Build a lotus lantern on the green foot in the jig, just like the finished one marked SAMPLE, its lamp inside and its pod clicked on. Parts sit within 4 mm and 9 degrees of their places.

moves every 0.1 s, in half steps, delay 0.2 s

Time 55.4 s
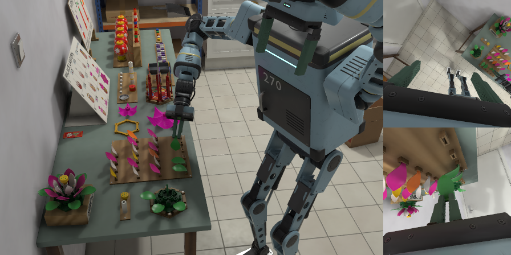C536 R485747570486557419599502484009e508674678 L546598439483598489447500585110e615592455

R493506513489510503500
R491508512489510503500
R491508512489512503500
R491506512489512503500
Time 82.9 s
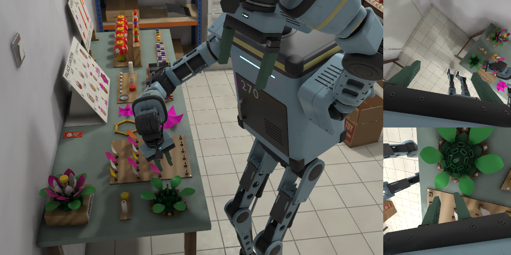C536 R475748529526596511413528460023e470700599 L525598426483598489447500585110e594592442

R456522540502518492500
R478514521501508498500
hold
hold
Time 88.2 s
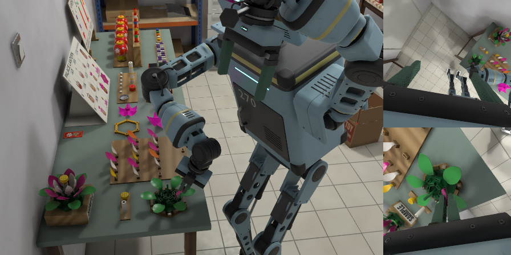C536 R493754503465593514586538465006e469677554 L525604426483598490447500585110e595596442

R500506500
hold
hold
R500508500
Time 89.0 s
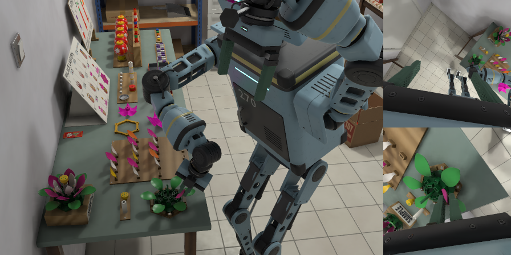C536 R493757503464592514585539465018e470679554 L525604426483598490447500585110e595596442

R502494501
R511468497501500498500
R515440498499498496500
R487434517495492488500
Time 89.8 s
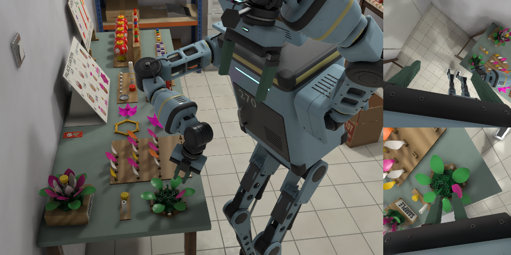C536 R486744511477597506593524472023e459670571 L525604426483598490447500585110e595596442

R411516572493474463500
R411516572494474461500
R410514573496474462500
R410514575498474462500
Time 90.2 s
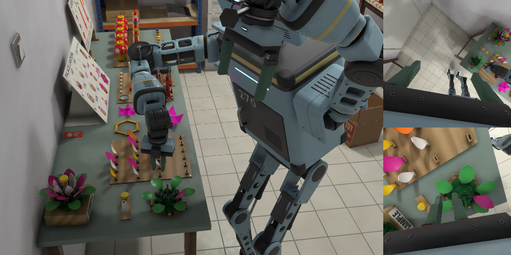C536 R469747524501600499599499487023e453671594 L525604426483598490447500585110e595596442

R410514573500476463500
R413516572500476467500
R422520568501478471500
R444526556503486482500
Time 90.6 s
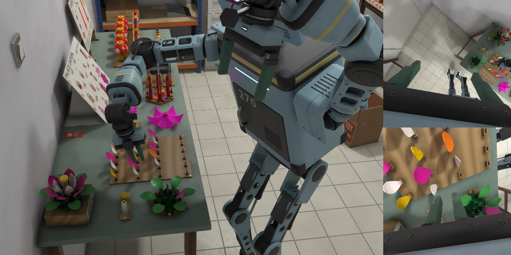C536 R449750540529596500596471504023e454674610 L525604426483598490447500585110e595596442

R466528536502494492500
R485520519
hold
hold
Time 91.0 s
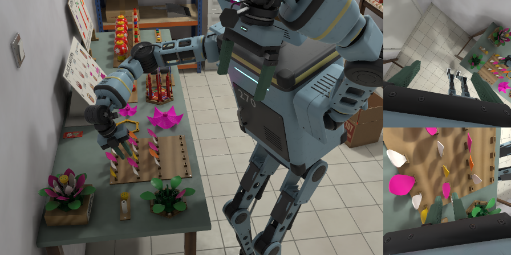C536 R438755551540591504591460512023e455678610 L525604426483598490447500585110e595596442

hold
R506516502
R510530501499498502500
R512532501e501508496
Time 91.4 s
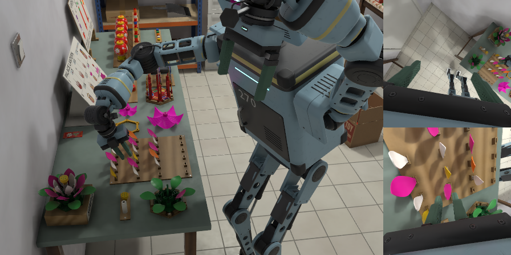C536 R438755551540592504591460512023e455678610 L525604426483598490447500585110e595596442

R510524501500500500478
hold
hold
R500500500
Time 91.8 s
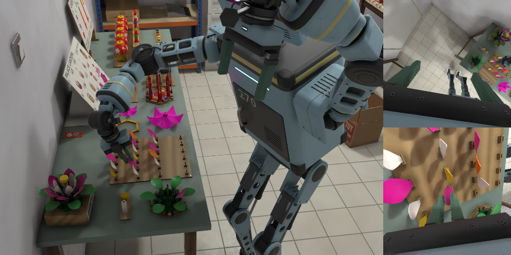C536 R440762551539592505591460512006e455680609 L525604426483598490447500585110e595596442

R500498500
R500486500
R501468498
R508444486500508500500
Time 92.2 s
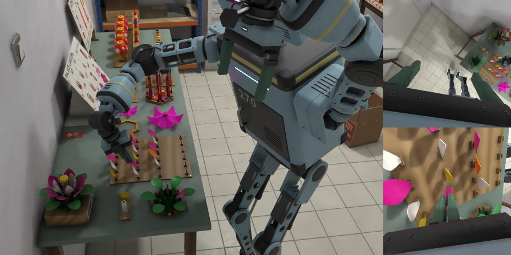C536 R441761551539592505591460512006e455680609 L525604426483598490447500585110e595596442

R519428468500518500500
R539436438500528500500
R560458414502536501500
R570482401502540501500
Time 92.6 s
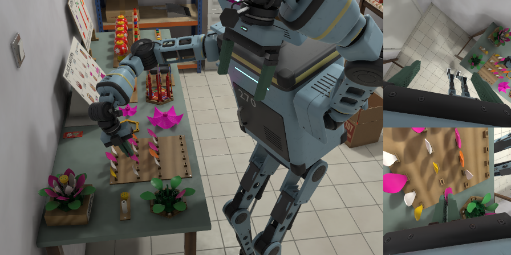C536 R445747544539592499592461501006e454674611 L525604426483598490447500585110e595596442

R570498399500540500500e498500454
R567512404499538498500e499506450
R560522414498534499500
R540536442500522500500
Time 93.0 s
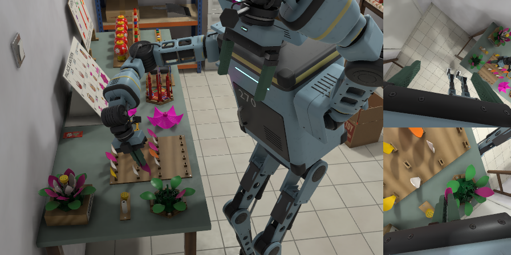C536 R460746523537592489588461474006e454674601 L525604426483598490447500585110e596596442

R521538468500510500500
R507526487500504500500
R501510498
hold
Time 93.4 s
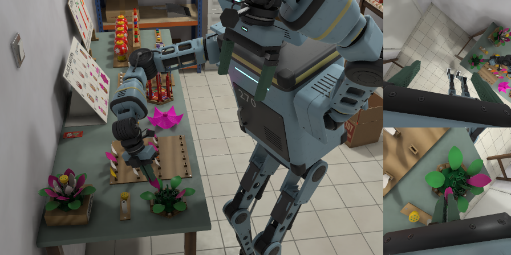C536 R466753514536592486585461465006e455679595 L525604426483598490447500585110e595596442

hold
R502502501499502502500
R504504501
R502510501
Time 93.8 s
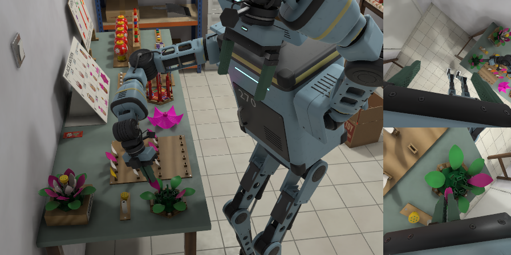C536 R466753514536592486585461465006e455679595 L525604426483598490447500585110e595596442

R499514502
R500510500
R500504500
hold
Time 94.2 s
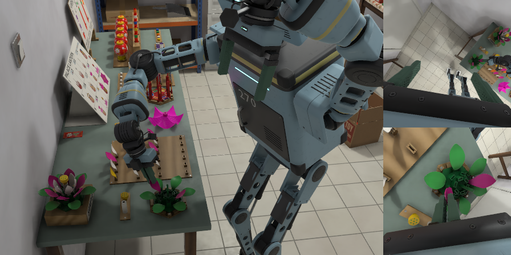C536 R466755515535592485585462464006e455680595 L525604426483598490447500585110e595596442

hold
R500506500
R500510500500500500514
R500508500
hold
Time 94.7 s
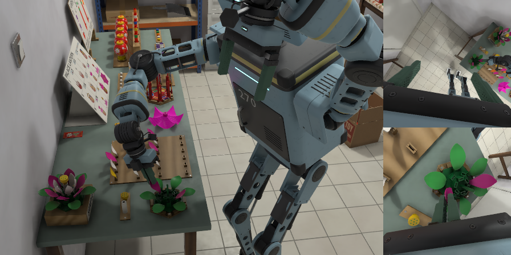C536 R466756515535592485585462464006e455680595 L525604426483598490447500585110e595596442

hold
R498496501
R489472511
R478450529498496499500
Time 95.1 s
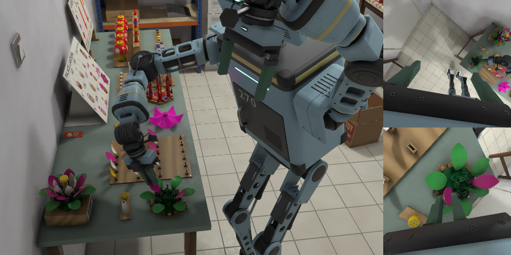C536 R466757515535592485585462464020e455681595 L525604426483598490447500585110e595596442

R474456568498486499500
R477478603501474498503
R480494623501468498500
R483506626501466498500
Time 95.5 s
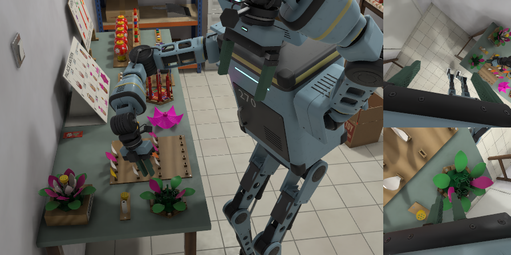C536 R462749525536592487587462470020e454676607 L525604426483598490447500585110e595596442

R485514626501464498500e515488583
R488514625501464498500
R486514623500466500500
R488516615500470500500
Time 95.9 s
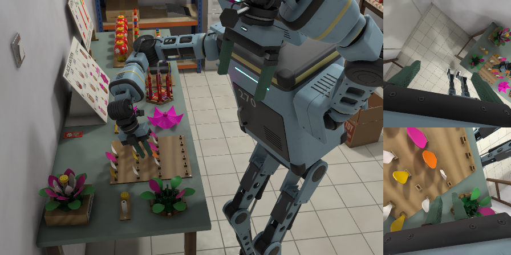C536 R458750552539592496592461494023e457674626 L525604426483598490447500585110e595596442

R494518592501480498500
R498518564502488499500
R500512531
R500504508
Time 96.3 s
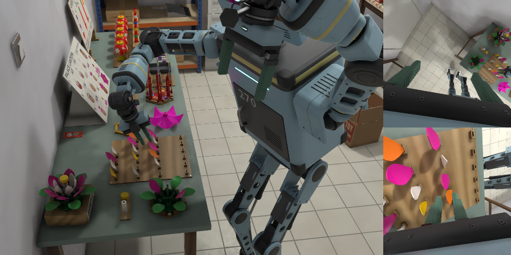C536 R456754574540592503591460511023e462673638 L525604426483598490447500585110e595596442

R500500500
hold
R500502500
R506516500
R512532501
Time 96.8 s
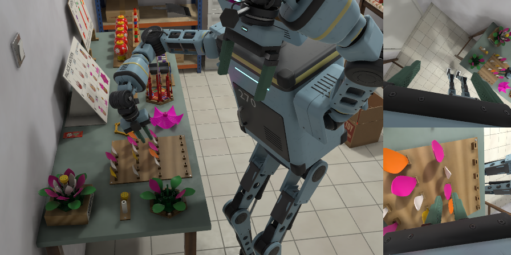C536 R456755576540592505591460512023e463673639 L525604426483598490447500585110e595596442

R512534501
R508524500499500502478
R506512500
hold
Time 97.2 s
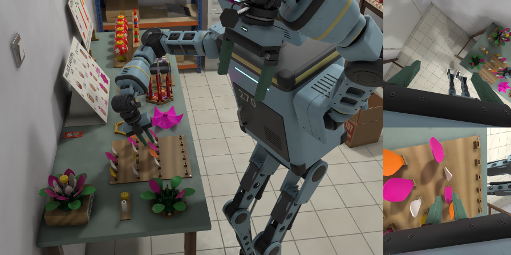C536 R458760577540592505591460512022e463676638 L525604426483598490447500585110e595596442

hold
R499498502
R499486502
R499470498500504500500
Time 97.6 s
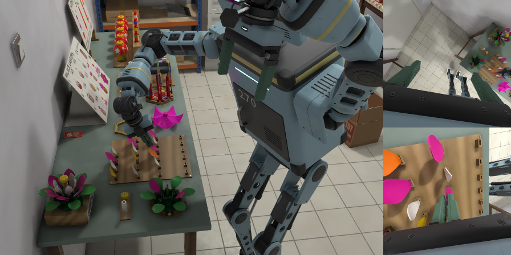C536 R459761577539592504591461512006e463676638 L525604426483598490447500585110e595596442

R505444483500518500500e500474508
R512428462501536498500
R524438434500560500500
R534460410500580500500
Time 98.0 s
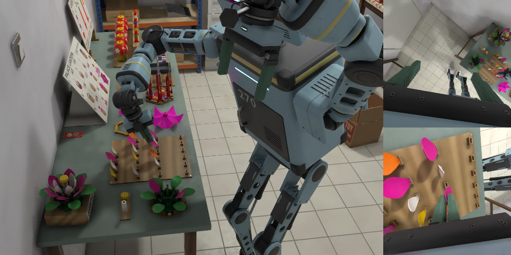C536 R459752574539592501592461503006e463673640 L525604426483598490447500585110e595596442

R537480400500586500500
R534492403500582500500
R532498409498576499500e487502470
R528500416498570499500
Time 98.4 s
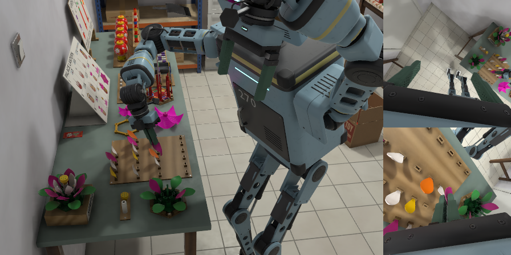C536 R466745555533592481579462453006e462671639 L525604426483598490447500585110e595596442

R525502422500568500500
R526508424501566498500
R527514422500566500500e489552447
R526522424500564500500e498580444
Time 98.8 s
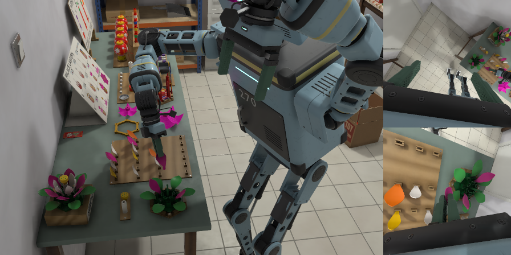C536 R472745538519592467546462420006e459672631 L525604426483598490447500585110e596596442

R519532445500544500500e507578456
R508534469499522502500
R505526489
R502512499500502500500
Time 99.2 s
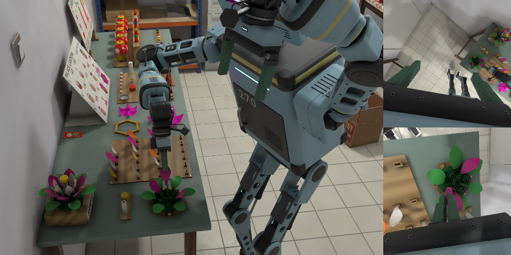C536 R477751524505593462512462408006e459687619 L525604426483598490447500585110e596596442

R500502500
hold
hold
R500502500500502500500
R502506501
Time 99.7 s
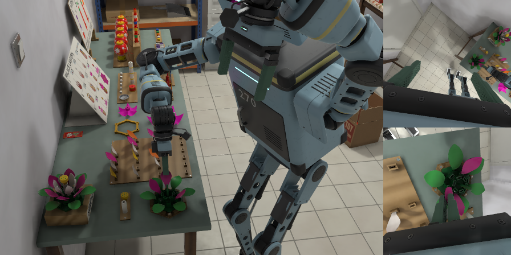C536 R477753523505593462512462408006e459688618 L525604426483598490447500585110e595596442

R502512499
R501514498
R500510500
hold
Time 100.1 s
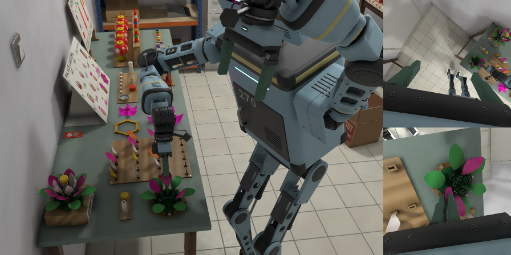C536 R477755523505593462511462408006e459690618 L525604426483598490447500585110e595596442

hold
hold
R500506500
R500512500500500500514
R500510500
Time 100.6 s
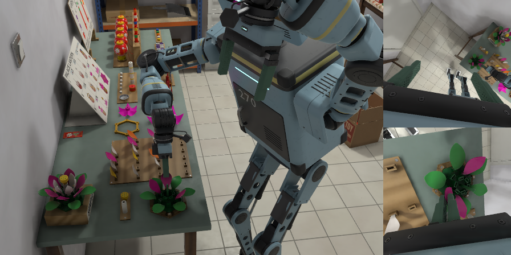C536 R477756523505592462511462408006e460690618 L525604426483598490447500585110e595596442

hold
hold
R499496504
R492472514502504501500
R478448529504510499500
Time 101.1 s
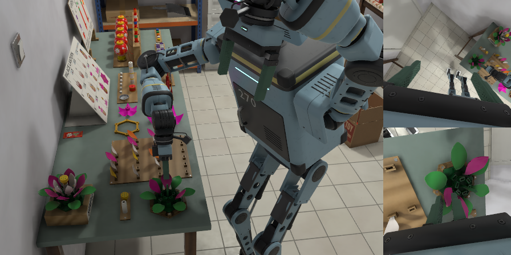C536 R477757523505592462511462408020e460691618 L525604426483598490447500585110e595596442

R442452547516532500500
R406470560530558497503e492462514
R388490563537574493500e489468495
R384500562540582488500
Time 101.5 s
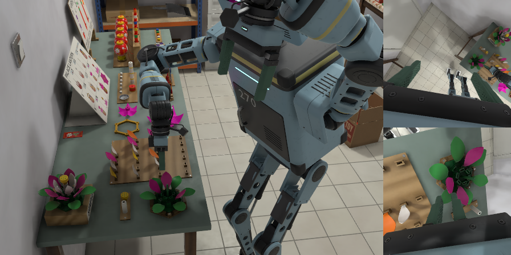C536 R469749531499595470495470405021e459684623 L525604426483598490447500585110e595596442

R387504561542586480500
R390502558538584475500
R403504553530576473500
R414502543524570473500
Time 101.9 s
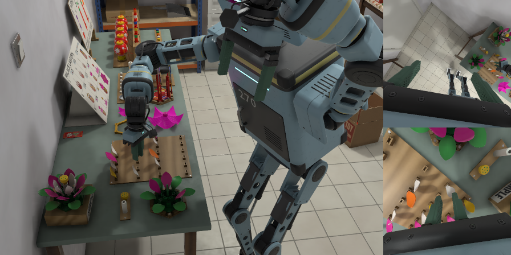C536 R447748543499600497445497417023e457681620 L525604426483598490447500585110e595596442

R424502538517562474500
R436506531512552478500
R443510528509544482500
R448512525507538481500
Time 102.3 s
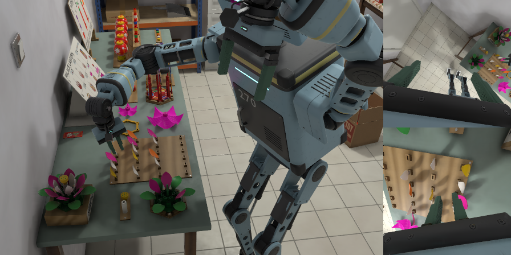C536 R428749553522597510413524457023e456681611 L525604426483598490447500585110e595596442

R459524522504528486500
R472536520502518492500
R486528513
R495510505
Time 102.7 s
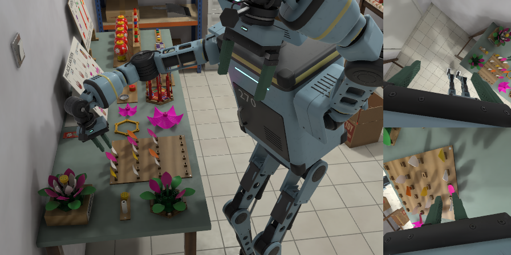C536 R417753558539592506409539486023e456684598 L525604426483598490447500585110e595596442

hold
hold
R506516500
R510532501499500502500
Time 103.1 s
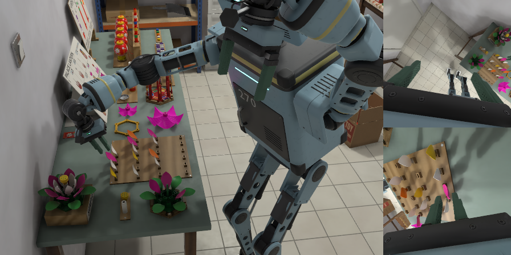C536 R415755560539592506409540488023e456685597 L525604426483598490447500585110e595596442

R512534501
R510524501498500501478
R506514500
R502504501
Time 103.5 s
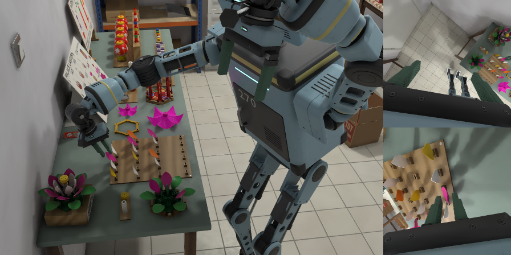C536 R417760560539592506409539488023e457687599 L525604426483598490447500585110e595596442

hold
R500496500
R498484499
R501464498
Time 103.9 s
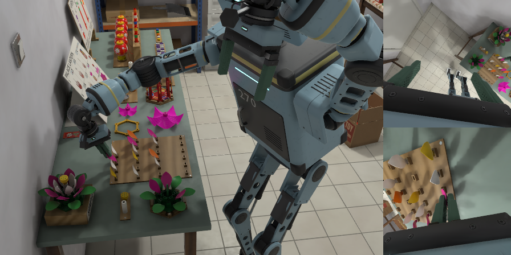C536 R418762560538592505409539487006e457688600 L525604426483598490447500585110e595596442

R510436484500498500500
R526418465500492500500
R549426439502484499500
R569446419502478499500
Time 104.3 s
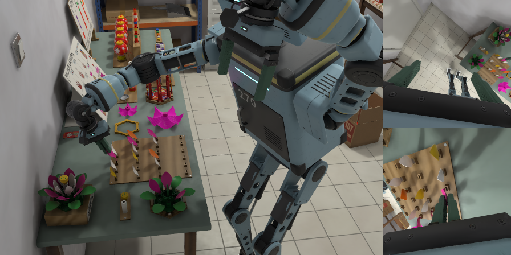C536 R419754558538592505409538487006e456684603 L525604426483598490447500585110e595596442

R579464405501476498500
R579474403500476500500
R582480402500476500500
R582482402500476500500
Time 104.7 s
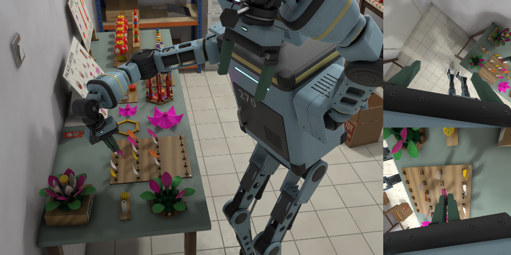C536 R434741540537592512412539472006e455680596 L525604426483598490447500585110e595596442

R582480402500476500500
R582482402500474500500
R582492402500476500500
R576512406500478500500
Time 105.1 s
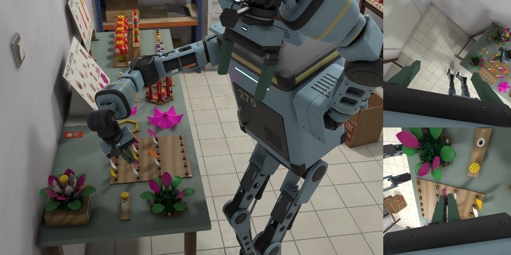C536 R450737521534592518418538458006e457680584 L525604426483598490447500585110e595596442

R558548429500484500500
R536580456500490500500
R515580481
R503558497
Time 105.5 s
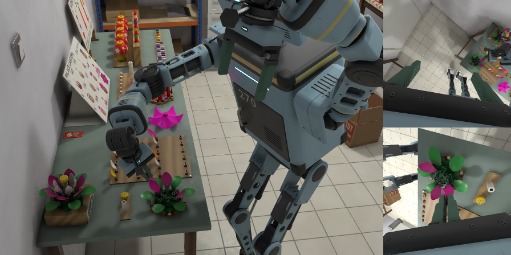C536 R465740502531592524425539446006e464682564 L525604426483598490447500585110e595596442

R498530499
R500512500
hold
R499500502
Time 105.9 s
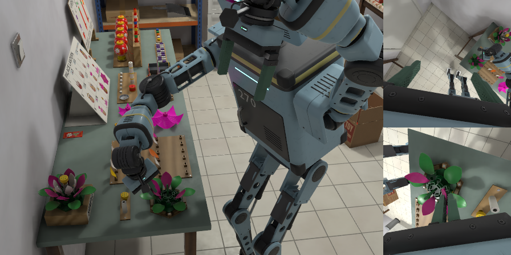C536 R467753500531592524426539444006e468687560 L525604426483598490447500585110e595596442

hold
hold
R500502500501500498500
R500508500
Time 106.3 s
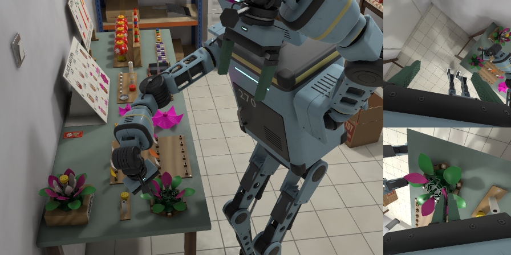C536 R467753500530592524426539444006e468688560 L525604426483598490447500585110e595596442

R500514500
R500512500
hold
hold
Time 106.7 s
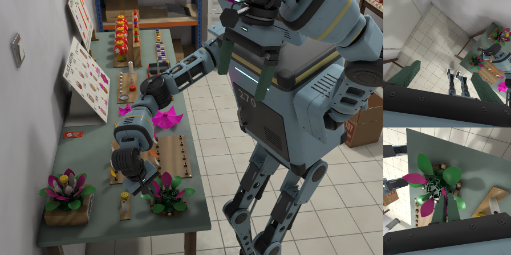C536 R467755500531592524427539445006e469689560 L525604426483598490447500585110e595596442

hold
R500506500
R500512500500500500514
R500510500
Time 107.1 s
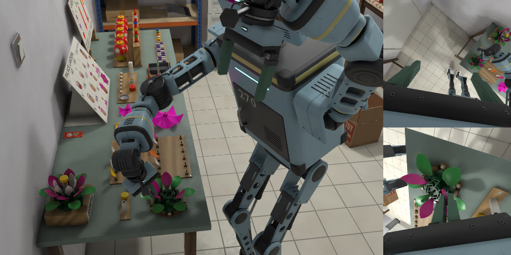C536 R467756500531592524427539445006e469689560 L525604426483598490447500585110e595596442

hold
hold
R498494499
R486466498
R470438504500502500500
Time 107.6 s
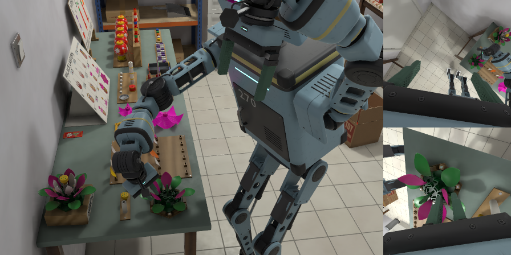C536 R467757500531592524427539445020e469689559 L525604426483598490447500585110e595596442

R457442546500508500500
R449466592500516500503
R448490619500522500500
R454504626501524498500
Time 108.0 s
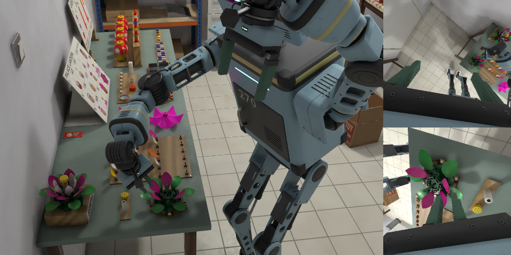C536 R461747506532592523424539448021e462684571 L525604425483598490447500585110e595596442

R459512626501524498500e476498628
R459514624501524498500
R457514623501522498500
R459514626501524498500
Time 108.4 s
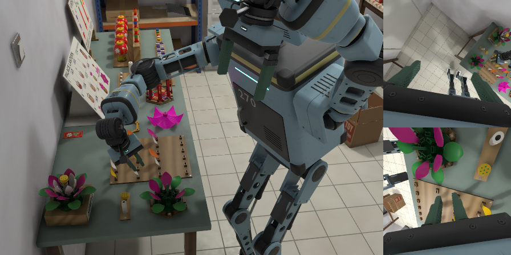C536 R451747530535592517417539460023e456684592 L525604426483598490447500585110e595596442

R457512625500524500500
R457512625500522500500
R460514622500522500500
R461516616500520500500
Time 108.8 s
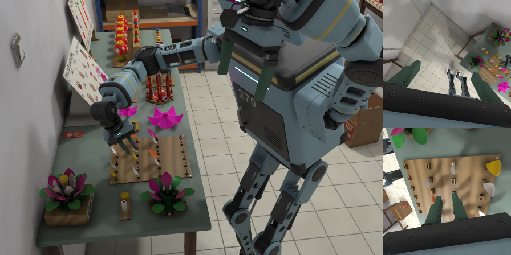C536 R442750556538592511411539475023e457683617 L525604426483598490447500585110e595596442

R471518594500512500500
R483518566
R493512533502502501500
hold
